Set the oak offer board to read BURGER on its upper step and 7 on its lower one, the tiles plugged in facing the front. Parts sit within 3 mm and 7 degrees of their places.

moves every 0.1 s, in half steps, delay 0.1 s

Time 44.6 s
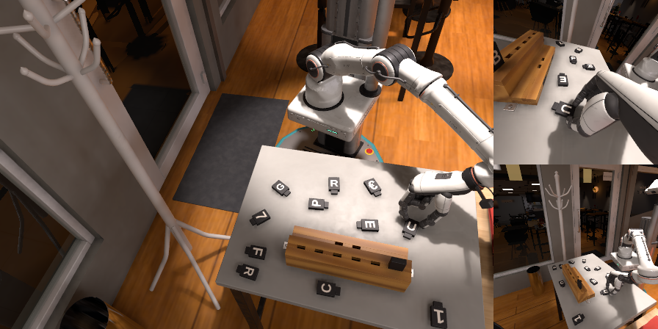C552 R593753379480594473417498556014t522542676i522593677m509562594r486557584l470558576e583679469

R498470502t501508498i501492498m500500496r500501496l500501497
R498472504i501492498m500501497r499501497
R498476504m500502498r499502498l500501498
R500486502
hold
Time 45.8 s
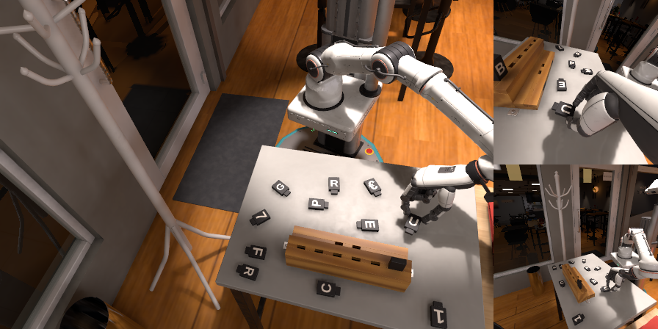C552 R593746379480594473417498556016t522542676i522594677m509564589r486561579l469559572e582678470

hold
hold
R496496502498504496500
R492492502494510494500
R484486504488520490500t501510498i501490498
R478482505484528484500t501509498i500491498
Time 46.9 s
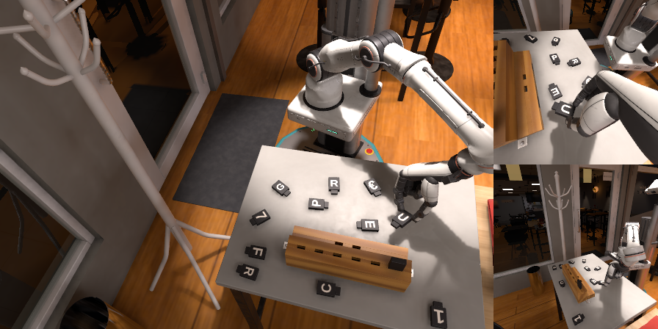C552 R584738379486590459459532585016t522542676i522594677m509564589r486561579l469559572e568665473

R454462495487560452500t502522493i504478493
R452460493491556446500
R452462493492550442500
R450464489496548438500
R452466487498546436500
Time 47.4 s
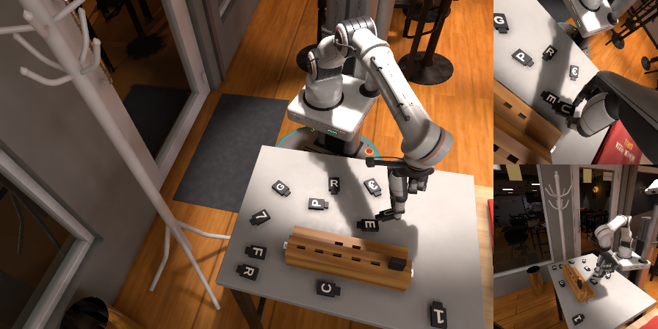C552 R573729376504588453527544586015t522542676i522593677m509564589r486561579l469559572e549655479

R451470481496544434500
R453472479494542434500
R455474479490542436500
R457476479486544436500
R463478481482546442500
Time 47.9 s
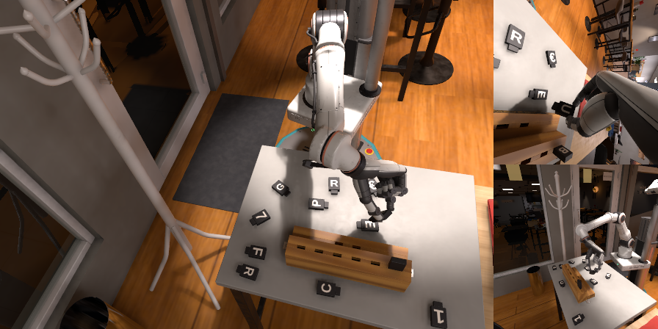C552 R562720369533575442578513561015t522542676i522593677m509564589r486561579l469559572e533650485

R467482479477550449500
R475486479473550461500
R479492479473550473500
R485498474476548483500
R489504468478548491500
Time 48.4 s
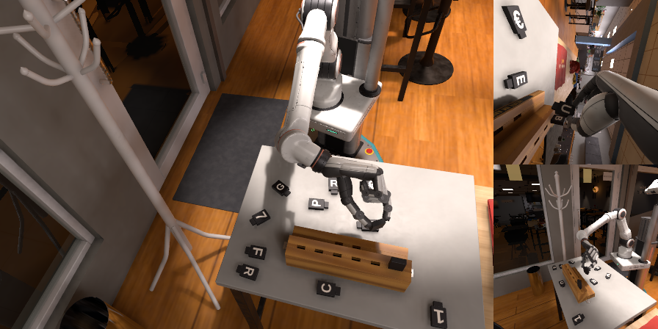C552 R554715360524548416597485519015t522542676i522593677m509564589r486561579l469559572e532643498

R493508462480546499500
R499510458484544504500
R507512456488538506500
R513514464492530506500
R513514474496522506500
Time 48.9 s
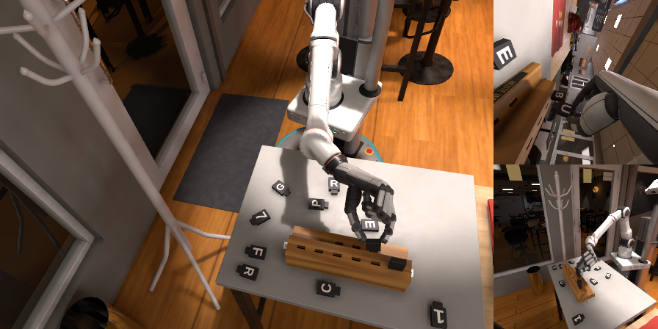C552 R552718347488536408597484481015t522542676i522593677m509564589r486561579l469559572e538642499

R512510486498514506500
R510506494500508504500
hold
R502500500498500502500t502517495i502483495m500500499
R500498502t501509498i501490498
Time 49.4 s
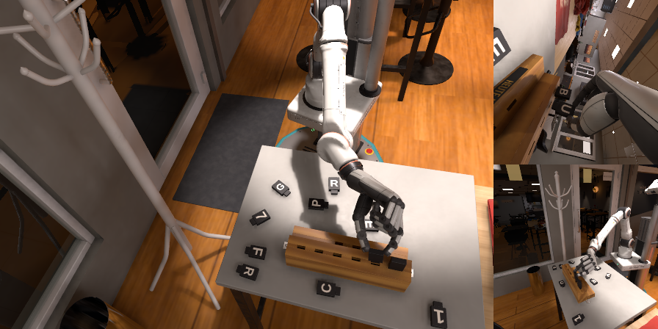C552 R553720344478536409595486472015t522542676i522593677m509564589r486561579l469559572e540643498

Rt501508498i501492498
hold
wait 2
R502498502
hold
hold
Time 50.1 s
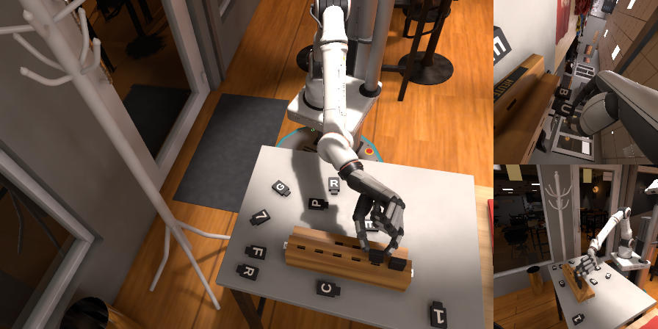C552 R554720343478535409595487472016t523541676i522594677m509564588r486561579l469559572e540643498

R498500504500498502500
R498504504498496504500
R498504502
hold
R500502502
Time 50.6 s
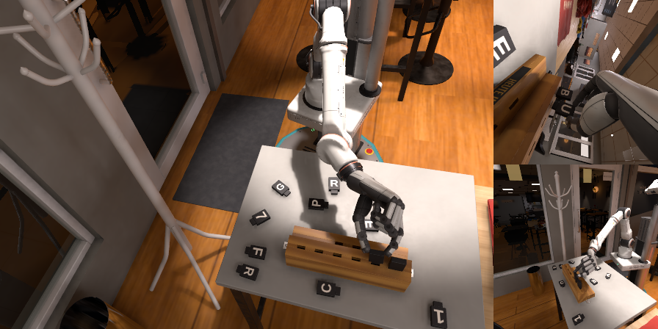C552 R553721343479534408596488474016t523541676i522594677m509564588r486561579l469559572e540643497

R500504502
R500506504
R498504504
R498508504500500498500t501510498i501490498
R496510502t501512497i501487497
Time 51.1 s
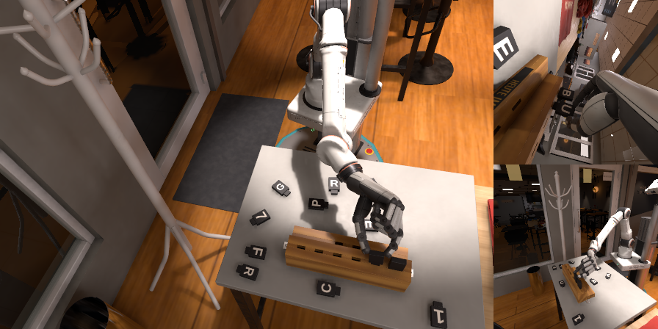C552 R554722344479534408596488474016t522542676i522594677m509564588r486561579l469559572e540643496

R496512502500500498500t502514497i502485496
R498512502500500498500t503516496i503482495
Rt503519495i503480494
R498508502t504521494i504477493
hold
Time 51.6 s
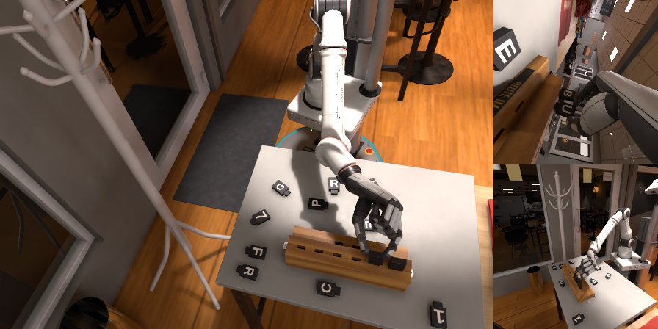C552 R553724344480534408595486474015t521542676i521594677m509564588r486561579l469559572e539644495

hold
R498502504t502511497i502489497
R498498504500500500500t499500500i499500500
R498494502t499499500i499501500
R496488502t500498500i500501500
R496482504t500498500i500501500
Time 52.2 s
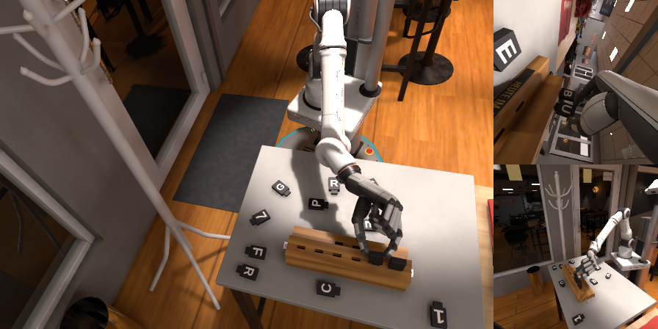C552 R553723344480534408595486474018t521541676i521596678m509564588r486561579l469559572e539644496

R496476504t500497500i500502500
R490474508504500506500t500498500
R480476513506502512500t500496500m500499506r500498503l500499502
R472486515508502516500t500496500m500497510r500497509l501497507
R470496515510500516500m500497511r500499507l501498505
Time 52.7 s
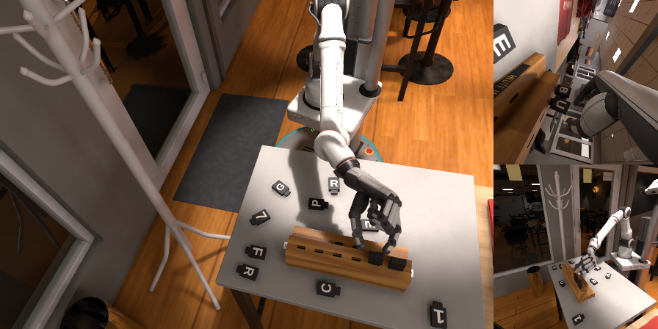C552 R550718345477535409596493473023t520537676i521598678m509563592r486559581l469558573e539641501

R480504511506500510500t501498500i500501500m500500507r500499504l501498508
R492508504502502504500m500502505r500500503
R502512502m500502505l501499506
R506512502m500500503r500500503l501500503
R504512504m499500503r500500503
